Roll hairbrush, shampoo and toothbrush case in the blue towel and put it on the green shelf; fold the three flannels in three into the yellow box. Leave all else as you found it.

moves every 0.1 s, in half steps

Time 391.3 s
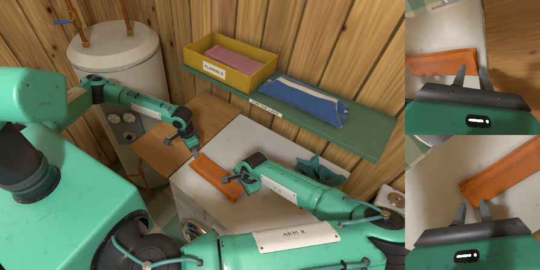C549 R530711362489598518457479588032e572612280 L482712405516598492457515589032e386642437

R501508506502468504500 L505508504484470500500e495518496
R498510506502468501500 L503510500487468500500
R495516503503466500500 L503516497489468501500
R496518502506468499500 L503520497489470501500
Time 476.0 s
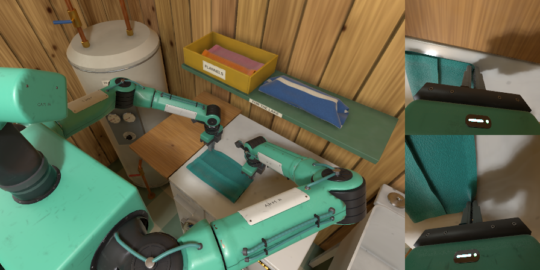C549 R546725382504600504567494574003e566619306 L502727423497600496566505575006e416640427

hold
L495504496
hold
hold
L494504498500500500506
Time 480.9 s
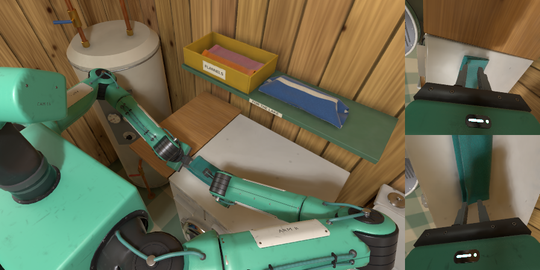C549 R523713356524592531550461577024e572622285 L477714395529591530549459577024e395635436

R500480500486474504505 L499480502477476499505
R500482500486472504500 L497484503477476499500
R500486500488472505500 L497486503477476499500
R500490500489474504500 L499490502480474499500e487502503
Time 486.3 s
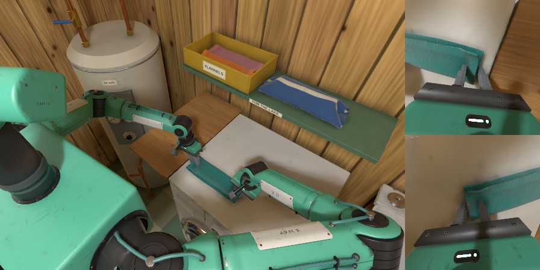C549 R528724363481597517428474564028e572621283 L483726402519597483428526564028e383656432

R493500502 L502500494
R493500502500500500496 L501502496500500500496
L501502496
R495502503500500500496 L500502497500500500496
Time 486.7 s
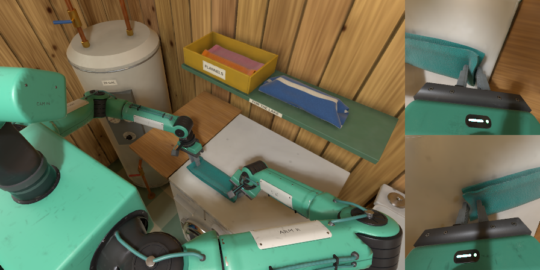C549 R527724363481597517428474564021e572621284 L484726401519597483428526564021e384657432

R495502503 L501502498
R493502502500500500496 L501502498500500500496
R493500502 L501502496
R494502501500500500497 L500504497500500500496
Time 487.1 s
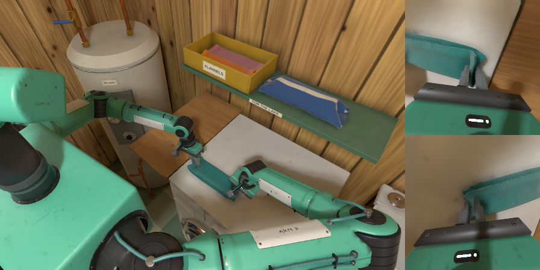C549 R527724364480597517428474564013e572621285 L485726401520596483428526564015e384657432

L500502497
R498502499498500499497 L498502499500500500496
hold
R498502499500500500497 L497502500502500501497
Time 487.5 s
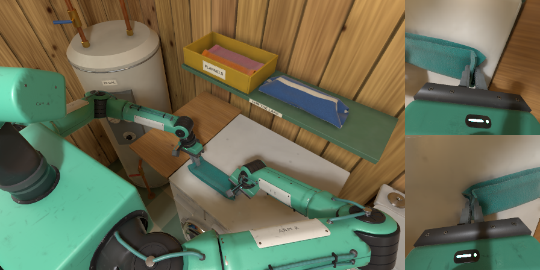C549 R526724364481597517428474564008e572621285 L485726400520596482428527564013e384657432

L497502500502500501506
hold
hold
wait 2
R498482499 L498484499
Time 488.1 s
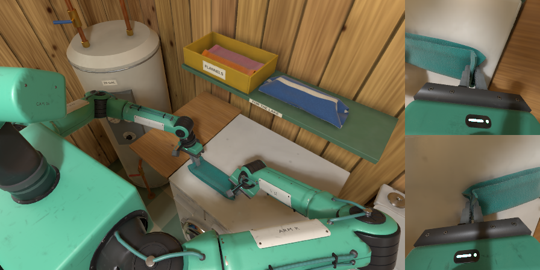C549 R526724364480597517428474564007e572621285 L485726400520597483428526564012e385657432

R498462499 L499462502
R497440500 L500438503
R496426502 L499426502
R496422505500500497500 L498420506
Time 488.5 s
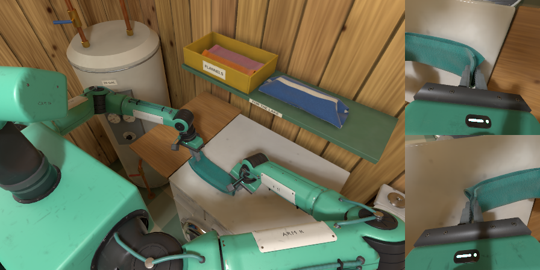C549 R527713365481597517428474564006e572616281 L485714401519597483428526564012e385652434

R495424506e499462494 L498420506e504458514
R494424511501500498500e497462500 L497424510503500500500
R491424514503500497500 L493424515
R487426518501500496500 L489424519504500498500
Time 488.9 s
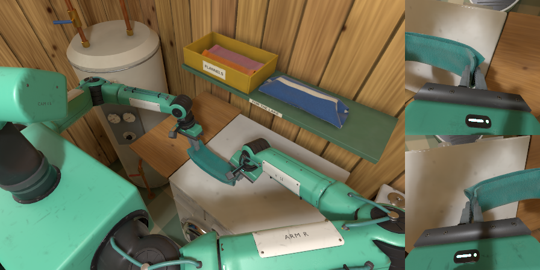C549 R526696367483597518427475564006e572608280 L485697404520597484428525564012e384643437

R484426523501500496500 L486428523504500498500
R483428527501500496500 L483430527504498498500
R483430530503500497500e491462526 L481430529
R483432533503502497500e489462532 L480432530504500498500
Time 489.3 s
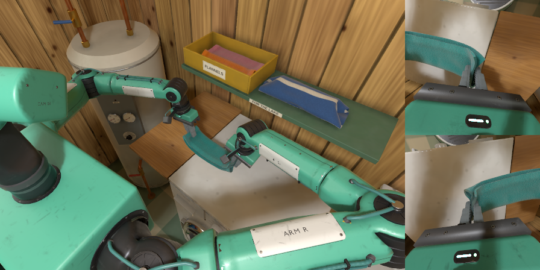C549 R522680373485597519427476564006e571601283 L482682409521597487427524564012e380635439

R482432534501502496500 L482432532506500499500
R482432534501500496500 L480432533
R483432533504500495500 L480432533504500498500e482462506
R483432533504500495500 L483432533505500497500e486462504
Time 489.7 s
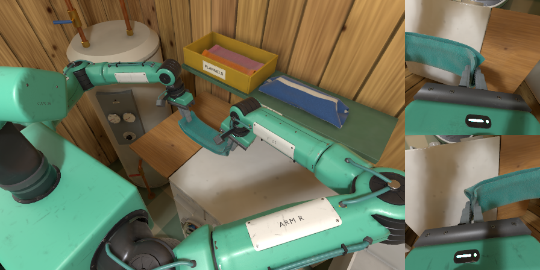C549 R519668379488597520427478564006e568593289 L478669416522597490428523565012e375627441

R484432531502500494500 L486432533507500498500e489464504
R485432534502500494500 L486432533507498498500e493466502
R486432535504502493500e492482522 L486432535507498498500e490466502
R486432538504502493500e479464535 L486432535507500498500
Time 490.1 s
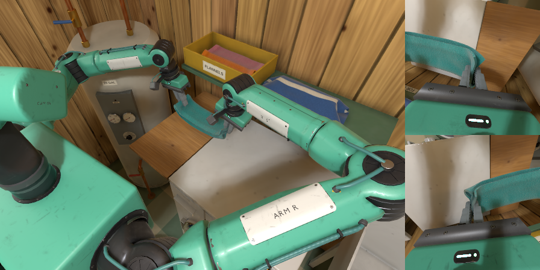C549 R516651388493597523426479564006e565586295 L475652425524597495428521566012e372619441

R486436538504500493500e472454537 L488434537508500499500
R488432539505500491500e473460535 L489432538510498498500
R488434539504500493500e473468535 L489434538508498496500
R492436540504502493500e472468537 L491436542508498496500
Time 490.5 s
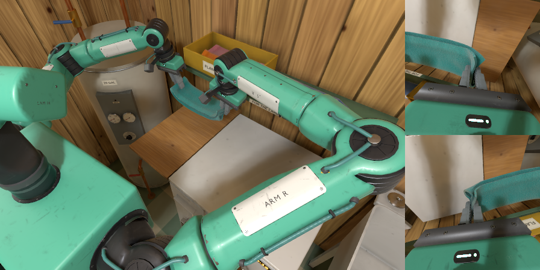C549 R513637397498597525425482564006e559577302 L473638434526597501427518566012e370611441

R494438545505502491500e471470538 L494438545510500498500
R497438547505500491500e470472540 L497438547510500498500
R500442550503500490500 L500442550510498498500
R505446554503502490500 L506444552510498498500
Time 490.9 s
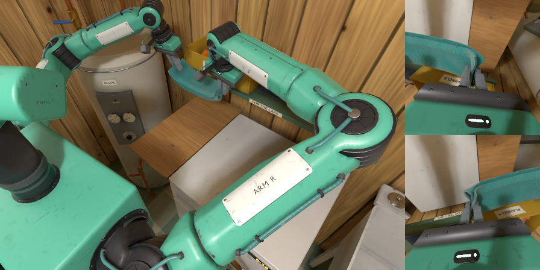C549 R513623408505596528425485564006e552570310 L472625445527596508427515567012e370605441

R508448556506502489500 L509448555511498496500
R512450557506500489500 L515452557511498496500
R518454559505500488500 L518454559511498496500
R525462560505502488500 L524460559513498497500
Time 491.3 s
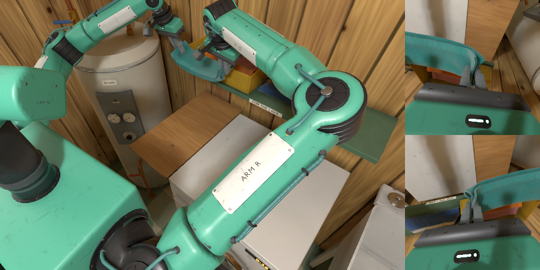C549 R516613421512594531424489564006e545567319 L475614458529594515427512567012e375600440

R531468560505502488500e463496545 L531466560513498497500
R539480559503502490500e467502543 L541478560511498496500
R546488557505500491500e474512544 L548490558511500496500
R552496556505500491500e477518543 L551496555510500498500
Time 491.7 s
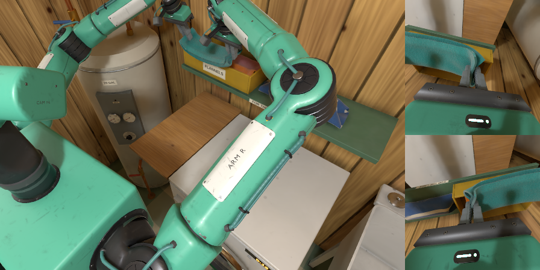C549 R522608433518593533424492565006e538567328 L482610470531593521426509567012e384596438

R553498555505502491500 L553498555510498498500
R551500555504502493500 L553500555508498496506
R549502551504500493500 L549504551508500496500
R536502538504500493500 L538504539507500498500
